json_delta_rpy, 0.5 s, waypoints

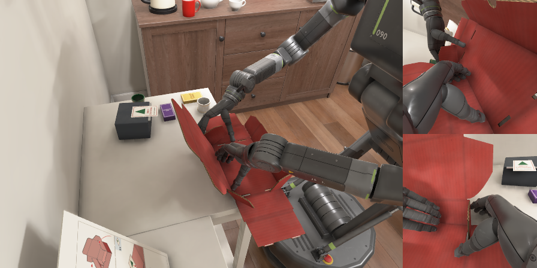R 505 -104 810, 15 69 -70, 99 -14 7, 93, tips 15 -7 124, 21 101 125, 4 101 125, -13 101 122, -28 100 104. L 508 38 802, 37 -6 -93, 16 99 0, 89, tips 15 5 124, 21 -98 126, 4 -98 125, -13 -99 122, -28 -99 105. Base. Camera 736 518 1444, -20 -71 -68, -96 27 0

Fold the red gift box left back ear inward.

{"right": {"position": {"x": 0.1, "y": -0.1, "z": 0.3}, "rotation": {"roll": -0.1, "pitch": 0.0, "yaw": 0.0}, "grip": 0.96, "thumb": {"thumb_x": 0.1, "thumb_y": 0.6, "thumb_z": 0.0}, "index": {"index_x": -0.1, "index_y": -0.5, "index_z": 0.6}, "middle": {"middle_x": 0.0, "middle_y": 0.5, "middle_z": 0.0}, "ring": {"ring_x": 0.1, "ring_y": 0.2, "ring_z": 0.0}, "little": {"little_x": 0.0, "little_y": -0.1, "little_z": 0.0}}, "left": {"position": {"x": -31.5, "y": 6.6, "z": -1.4}, "rotation": {"roll": 0.8, "pitch": 6.2, "yaw": 9.1}, "thumb": {"thumb_x": -0.2, "thumb_y": 0.0, "thumb_z": 0.0}, "index": {"index_x": -0.1, "index_y": 0.1, "index_z": 0.0}, "middle": {"middle_x": 0.1, "middle_y": 0.2, "middle_z": 0.0}, "ring": {"ring_x": 0.0, "ring_y": -0.3, "ring_z": 0.0}, "little": {"little_x": 0.1, "little_y": -0.3, "little_z": 0.1}}, "base": {"forward": 0.1, "left": -0.4, "turn_left": 0.0}}
